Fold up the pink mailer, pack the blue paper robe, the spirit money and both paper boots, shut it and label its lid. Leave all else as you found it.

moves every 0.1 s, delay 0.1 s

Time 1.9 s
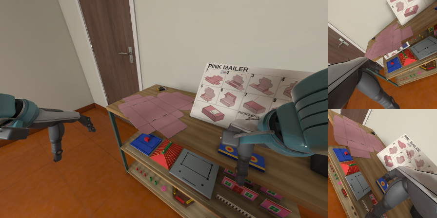C531 R540564297500600500526500597096t515488623i521606624m504606625e605522254 L430569314500600500474500403096t515512623i521394624m504394625e370565267 E515531

hold
B501502499
B503507497
B507514495
B510521493
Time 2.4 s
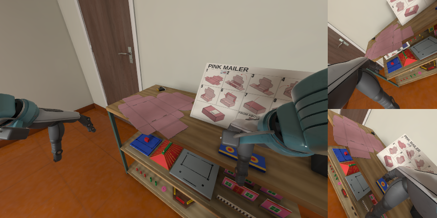C531 R540564297500600500526500597096t515488623i521606624m504606625e605522255 L430569314500600500474500403096t515512623i521394624m504394625e370565267 E515531

B513527490
B517533488
B520539486
B522544484
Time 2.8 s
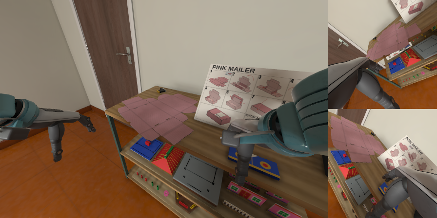C531 R540564297500600500526500597096t515488623i521606624m504606625e606522254 L430569314500600500474500403096t515512623i521394624m504394625e371565265 E515531

B524548482
B526552480
B528555479
B530558478
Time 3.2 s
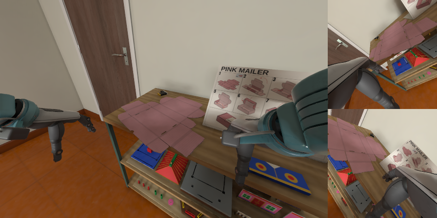C531 R540564297500600500526500597096t515488623i521606624m504606625e607522253 L430569314500600500474500403096t515512623i521394624m504394625e372565264 E515531

B531560478
B531561477
B531562477
B531562477
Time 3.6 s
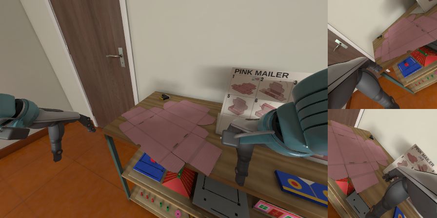C531 R540564297500600500526500597096t515488623i521606624m504606625e607522253 L430569314500600500474500403096t515512623i521394624m504394625e372565263 E515531

B531560478
B530558478
B529556479
B527553480
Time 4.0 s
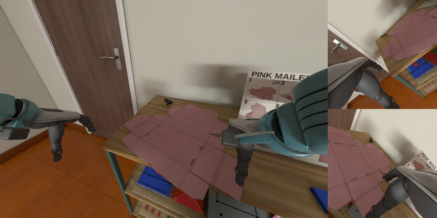C531 R540564297500600500526500597096t515488623i521606624m504606625e607522253 L430569314500600500474500403096t515512623i521394624m504394625e372565264 E515531

B525550482
B523545483
B520540485
B517535487
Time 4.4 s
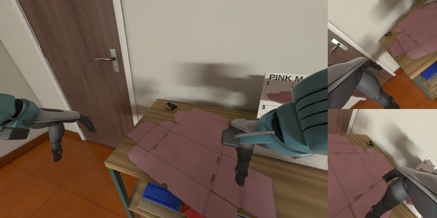C531 R541564297500600500526500597096t515488623i521606624m504606625e607522253 L430569314500600500474500403096t515512623i521394624m504394625e372565265 E515531

B514529489
B511522492
B508516494
B505509496
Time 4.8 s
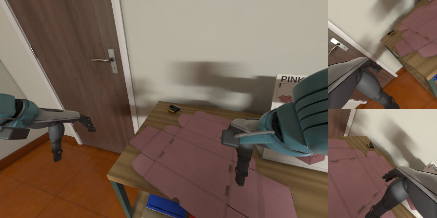C531 R540564297500600500526500597096t515488623i521606624m504606625e605522254 L430569314500600500474500403096t515512623i521394624m504394625e370565267 E515531

hold
hold
hold
hold
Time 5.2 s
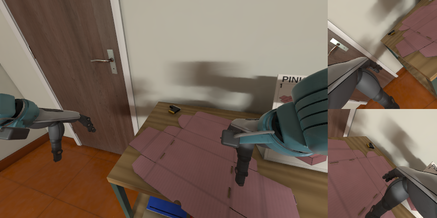C531 R540564297500600500526500597096t515488623i521606624m504606625e605522254 L430569314500600500474500403096t515512623i521394624m504394625e370565267 E515531

hold
R500498500 L500498500
R500493499e499502501 L500493499e498490496
R500486499e498500500 L500487499e496481493
R499481498501500500500e497495498 L500481498501500500500e495473490
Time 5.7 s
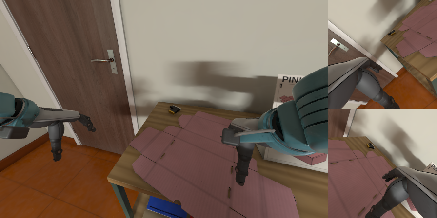C531 R541564297500600500526500597096t515488623i521606624m504606625e605524255 L430569314500600500474500403096t515512623i521394624m504394625e370564267 E515531

R499478499e497490496 L500478499e494467489
R500474500e496486495 L500473500e493460489
R500472499e496485495 L500471500e493456489
R500473500e496485495 L500473500e493457488
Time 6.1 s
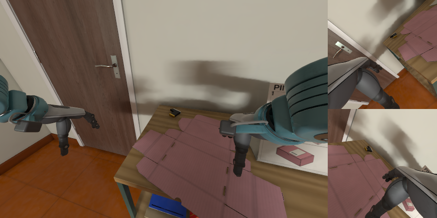C531 R542563302500600501526499597096t515488623i521606624m504606625e605529259 L431569319500600501474501403096t515512623i521394624m504394625e369559268 E515531

R500478500e496485494 L500478500e495464489
R500479500e497485494 L500478500e497468491
R500479500e497484493 L500478500e499474495
R500477500e496483494 L500477500e502481499
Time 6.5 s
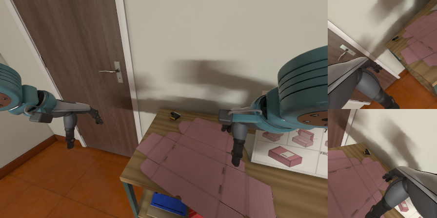C531 R543562307500600500526500597096t515488623i521606624m504606625e605532261 L432568324500600501474501403096t515512623i521394624m504394625e368552269 E515531

R500477500e496483494 L501477501e503485502
R500478500e496484494 L500478501e504486502
R500479500e496484494 L500479500e504486501
R500478500e496483494 L500478500e504485501
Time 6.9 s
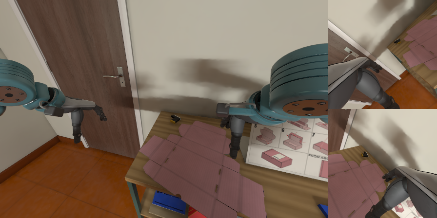C531 R545563313500600500526500597096t515488623i521606624m504606625e604535264 L434569330500600501474501403096t515512623i521394624m504394625e371555275 E515531

R500479501e496483494 L501478500e504484500
R500478501e496484495 L501478500e504483501
R500479500e496486495 L500479501e504483500
R501479500e496486496 L500478501e503483500
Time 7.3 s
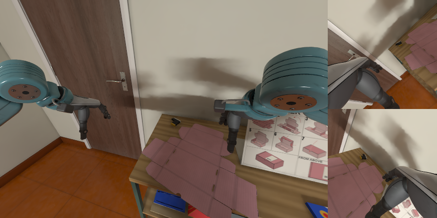C531 R546564317500600500526500597096t515488623i521606624m504606625e604538266 L435569334500600501474501403096t515512623i521394624m504394625e374558280 E515531

R501481501e496488496 L500481500e503484500
R500484501e495491497 L500483501e503485499
R500487501e495492497 L500487501e502484496
R500491501500500500500e496497498 L500492501499500500500e501487496
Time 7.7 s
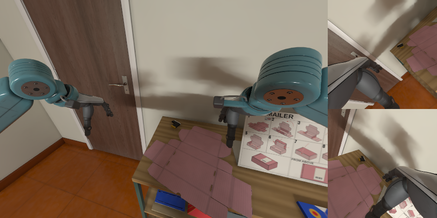C531 R547564321500600500526500597096t515488623i521606624m504606625e603542268 L436570338500600501474501403096t515512623i521394624m504394625e376560283 E515531

Re497503500
R500501501
hold
R500498500500500500500
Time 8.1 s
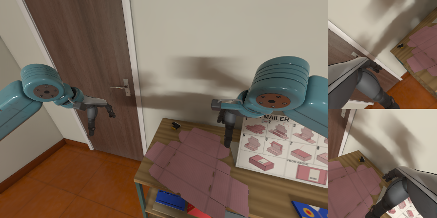C531 R548567323500600500526500597096t515488623i521606624m504606625e602547270 L437572341500600500474500403096t515512623i521394624m504394625e377561284 E515531

R500498499
hold
E495509
E481533
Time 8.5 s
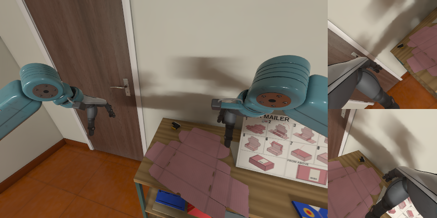C531 R548567323500600500526500597096t515488623i521606624m504606625e602546270 L437572341500600500474500403096t515512623i521394624m504394625e377561284 E515531

E463562
E450584
E449585
E462564
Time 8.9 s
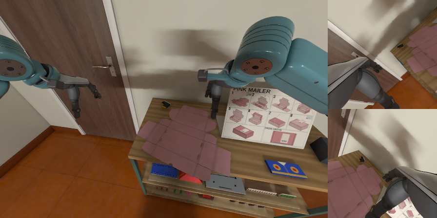C543 R535562330500600500513500599096t515488623i521606624m504606625e596542284 L423568333500600500486500401096t515512623i521394624m504394625e371557270 E508543

hold
hold
hold
hold
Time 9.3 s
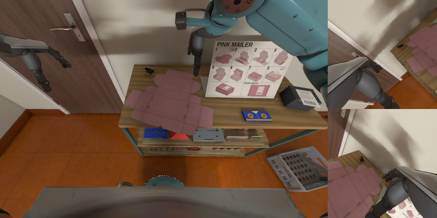C556 R522558337500600500500500600096t515488623i521606624m504606625e588538299 L410563325500600500499500400096t515512623i521394624m504394625e367553255 E500556

hold
hold
R501502500 L503502502
R508515500499500502500e515502493 L513514510499500497500
R516529501498501505500e526510487 L524526520498500495500
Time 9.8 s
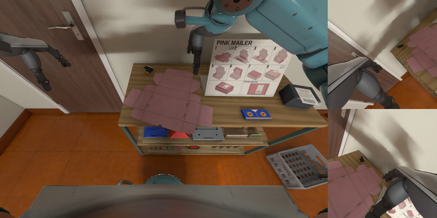C556 R522559337500600500500500600096t515488623i521606624m504606625e589538299 L411564326501600500500500400096t515512623i521394624m504394625e367553256 E500556

R520536501497501507500e530520483 L530532525498499494500
R520537501497500507500e528524481 L531533525498499494500
R519536500498500507500 L530533524498500494500
R519536500498501507500 L531533524498500493500
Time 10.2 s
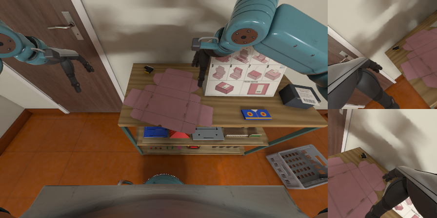C556 R530574337490599496501504600096t515488623i521606624m504606625e600545292 L424578335510599496500496400096t515512623i521394624m504394625e374562265 E500556

R520536501498501506500e522525477 L531534525498499493500
R520536501498500506500 L531534525499499494500
R520536501498500507500 L530533525499500494500
R520536501498501507500 L530533525499500493500
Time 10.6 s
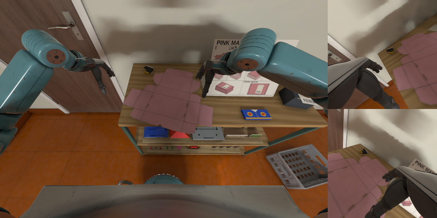C556 R538589337481598493501507600096t515488623i521606624m504606625e609555283 L437592346519598493500493400096t515512623i521394624m504394625e384572273 E500556

R520537501498501506500 L530533525498499493500
R519537501497501506500 L530533524498499494500
R519536500497501507500 L530533524499500494500
R520536500498501507500 L530533525499500494500
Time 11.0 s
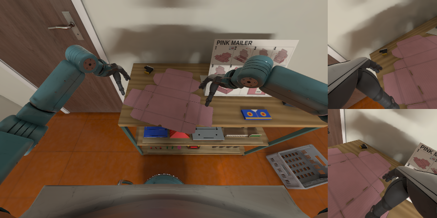C556 R545605337472595490501511599096t515488623i521606624m504606625e616560273 L451606356528595489500489401096t515512623i521394624m504394625e395579279 E500556

R520537501498500506500 L530534525498499493500
R519534501498500506500 L528531524499499494500
R512521500499501504500 L518519515500499496500
R504508500 L506506506
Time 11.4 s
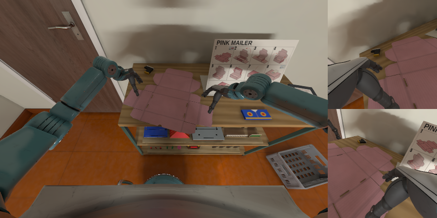C556 R553620337463592487501514599096t515488623i521606624m504606625e620564264 L464620366537592486499486401096t515512623i521394624m504394625e410584285 E500556

hold
R499500500
hold
Le503504499
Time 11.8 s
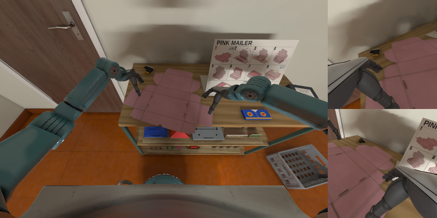C556 R553620337463592487501514599096t515488623i521606624m504606625e620564264 L464620367537592487499487401096t515512623i521394624m504394625e411584285 E500556

Re501496501 Le511511497
Le519516495
Le523516495
L500500500e525515495
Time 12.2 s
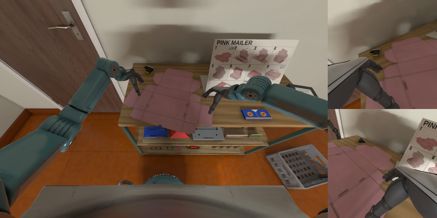C556 R553620337463592487501514599096t515488623i521606624m504606625e620563265 L464620366538592487500487401096t515512623i521394624m504394625e415588284 E500556

Le527513495
Le528511496
Le526508497
hold
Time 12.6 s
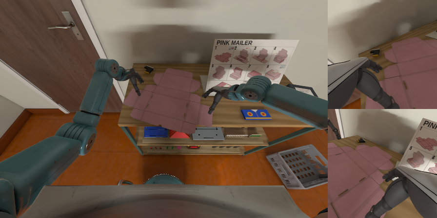C556 R553620337463592487501514599096t515488623i521606624m504606625e620563265 L464620367538592487499487401096t515512623i521394624m504394625e426594282 E500556

hold
hold
hold
hold
Re499507497
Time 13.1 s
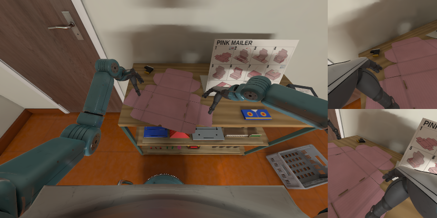C556 R553620337463592487501514599096t515488623i521606624m504606625e620563265 L464620367537592487500487401096t515512623i521394624m504394625e429595281 E500556

Re496517494
Re494522493
R500500500e492524492
Re491525492
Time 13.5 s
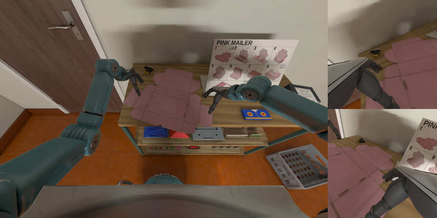C556 R553620337463592487501514599096t515488623i521606624m504606625e618572262 L464620367537592487500487401096t515512623i521394624m504394625e429595281 E500556

Re489526492
Re486528492
Re483529492 L500500500
Re480529493
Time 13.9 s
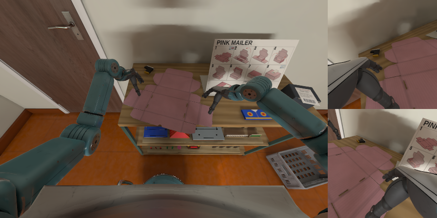C556 R553620337462592487501514599096t515488623i521606624m504606625e612583259 L464620367537592487500487401096t515512623i521394624m504394625e429595281 E500556

Re477529494
Re474528494
Re471527495
R500500500e477519497
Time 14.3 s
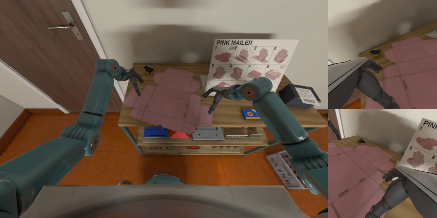C556 R553620337462592487501514599096t515488623i521606624m504606625e604592257 L464620367537592488500487401096t515512623i521394624m504394625e429595281 E500556

Re489509499
hold
hold
hold
R500516502 L501516501e496501498
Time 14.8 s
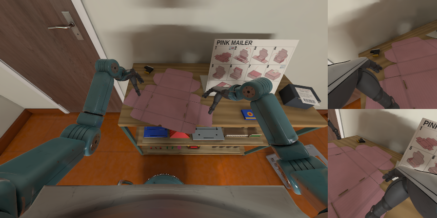C556 R553620337463592487501514599096t515488623i521606624m504606625e598597256 L464620367537592487500487401096t515512623i521394624m504394625e429595281 E500556

R500530503 L502530502e491501497
R500529502 L501529502e491501498
R501518501 L500518502e493500499
R501512500 L500511501e495499500
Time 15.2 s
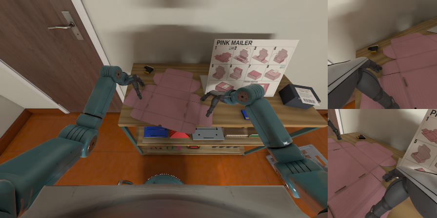C556 R553629338463592487501514599096t515488623i521606624m504606625e597599254 L464629367537592487500486401096t515512623i521394624m504394625e427595280 E500556

R500509500 L500508500e495499500
R500506500 L500506499
hold
hold
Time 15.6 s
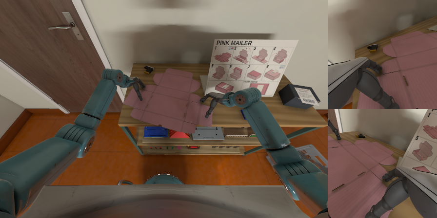C556 R554632339463592489501512599096t515488623i521606624m505605625e596600253 L464632368537592489500488401096t515512623i521394624m505394625e425595281 E500556

R497503498 L501503497
R495500496m499502501 L502500494m499498501
R493500494m499502501 L503500491
R492500492 L501500488
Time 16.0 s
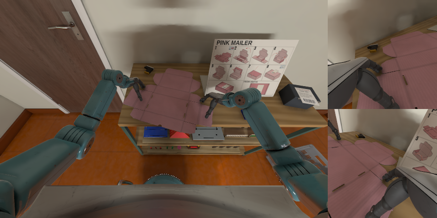C556 R553631338463592489501513599096t515488623i521606624m504607625e596600253 L465631367537592489500488401096t515512623i521394624m504392625e424596279 E500556

R493500493 L497500484m499502500
R494501495m499498500 L494501481m499503500
R494501496 L491501477
R493501495m500497500 L488501473m499503500
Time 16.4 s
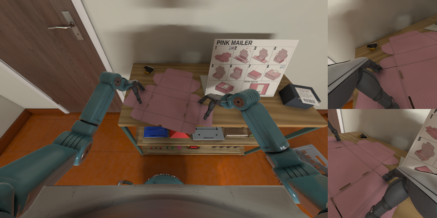C556 R550631335463592488501513599096t515488623i521606624m504609625e596601251 L464631360537592488500487401096t515512623i521394624m504392625e422599275 E500556

R492501495 L487501471
R491501495 L487501470
R492501495m500497501 L488501470
R492501495 L489501470m500502501
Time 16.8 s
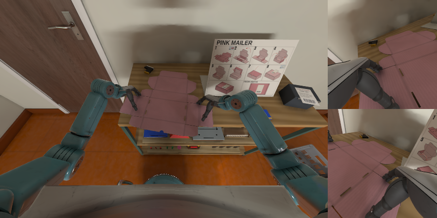C556 R547631334463592488501513599096t515488623i521606624m504607625e595602251 L459631349537592488500488401096t515512623i521394624m504394625e415603264 E500556

R491501495m501498501 L489501471
R491501495 L490501472
R492501496 L492501476
R494501497 L494501482
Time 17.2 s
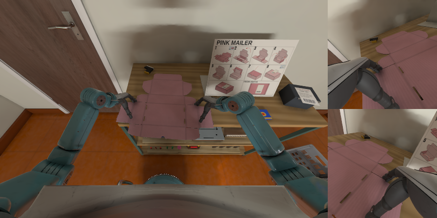C556 R544631331463592488501513599096t515488623i521606624m504606626e593603250 L454631335537592488500488401096t515512623i521394624m504394625e408606251 E500556

R496501498m500498500 L497501490
hold
hold
Rm500499500
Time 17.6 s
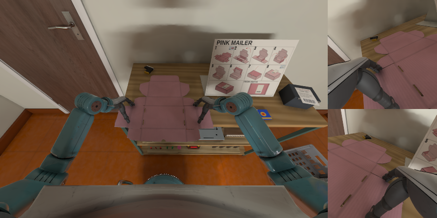C556 R542631331463592488501514599096t515488623i521606624m504606625e593603250 L452631331537592488500487401096t515512623i521394624m504394625e407606249 E500556

hold
R502490503499500501500 L501493501500501500500t500496501i500505501m500501500
R504472507498500503500 L502477502501502501500m501500500
R507462511497502507500m501500500 L509472500504505502500t500495501i500505501m500499500
R508467513494504512500m500501500 L521484492507510504500t500496501m500500499
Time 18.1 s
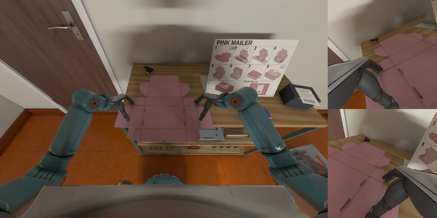C556 R544622333458590486502516599096t515488623i521606624m504605625e594601254 L454624331535593489496490401096t515508624i521400625m504394625e406605252 E500556

R508474514492505516500 L530497486509513505500t500490502i500506501m500504500
R508476515491505517500 L533501484511513505500t500498500i500502500m500502500
R508477515491505517500 L533501485511513505500t500499499i500502499m500506500
R508477514492505517500 L533501484511513506500i500500499m500505500
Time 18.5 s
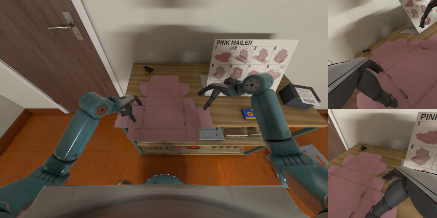C556 R546612338440577480503527596096t515488623i521606624m504606625e594599259 L465623326528596497480502402087t515502625i521404626m504397625e408606250 E500556

R507479514492505517500 L533502484511514506500m500505500
R506481514492505516500 L532502484511514505500m500503500
R504487514492505516500 L532502484511513505500m500502500
R501497514492505517500 L532502484511513506500
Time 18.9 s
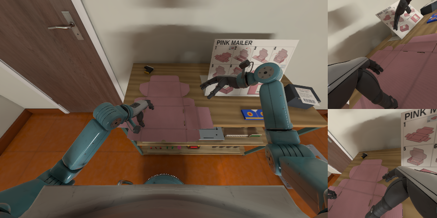C556 R548602344421557477502539592096t515488623i521606624m504606625e592596266 L478624320520598508461515409085t515503624i521404625m504403625e411608247 E500556

R498507515492504518500 L531504484510513505500m500501500
R495514516493504518500 L527507486510511504500
R494515512495503513500 L518513490509508501500
R497508506498502506500 L507519495508504498500
